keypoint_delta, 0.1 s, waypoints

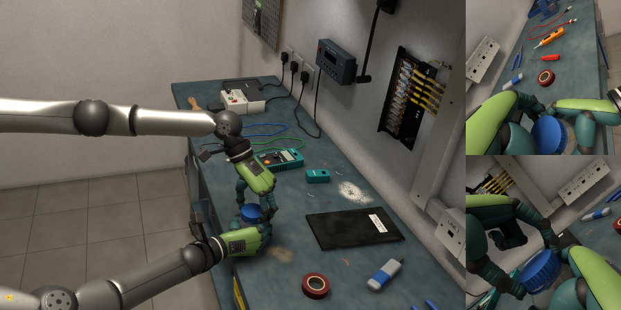R 80 726 813, 30 15 94, 95 -13 -28, 33, tips 15 16 123, 21 67 124, 4 61 125, -13 66 121, -28 88 110. L 70 684 785, 0 100 0, -76 0 65, 49, tips 16 -14 124, 24 -78 126, 5 -78 126, -10 -42 56, -22 -42 51. Camera 784, 2 55 83, 100 -3 0

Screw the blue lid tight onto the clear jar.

R500500498514499496484503505t501533493i499481495m500488494r501491497l500501500 L500500501516500495482499503t501457486i498523495m500523493r500500500l501501500
